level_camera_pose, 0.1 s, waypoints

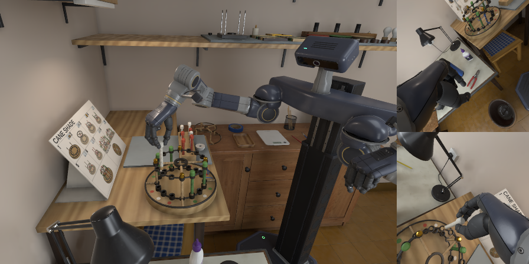R -116 382 687, 0 100 0, -81 0 -58, 11, tips 16 32 125, 24 58 126, 6 59 125, -10 43 56, -22 42 51. L 447 408 503, 0 100 1, 100 0 -6, 7, tips 15 -31 125, 15 -62 125, 6 -44 74, -10 -41 66, -21 -39 59. Base. Camera 639, 1 44 90, 100 -3 0
R471596422500600500419500442011t500500500i500500500m500500500r500500500l500500500 L612602376500600501600500494007t500500500i500500500m500500500r500500500l500500500 B500500500

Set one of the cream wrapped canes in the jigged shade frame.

R471596422500600500419500442000t501509498i499494498m500496498l501499501 L612602376500600501600500494008i499500500
